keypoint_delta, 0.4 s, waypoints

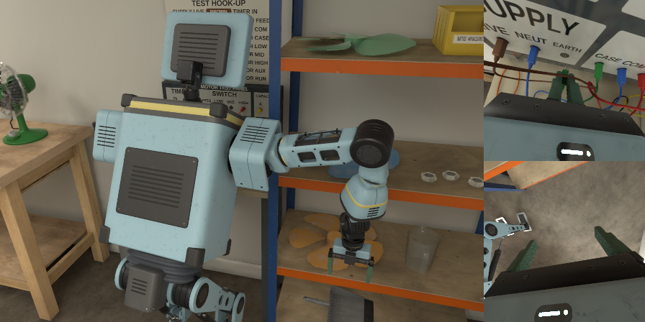R 329 898 966, 1 100 -1, 93 -1 -37, 110. L -248 682 1704, 19 75 64, 96 -1 -28, 11. Base. Camera 1611, -1 44 90, 100 3 0

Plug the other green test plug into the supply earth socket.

R500500500501499501501499499 L500500503490501502511500496 B500500500
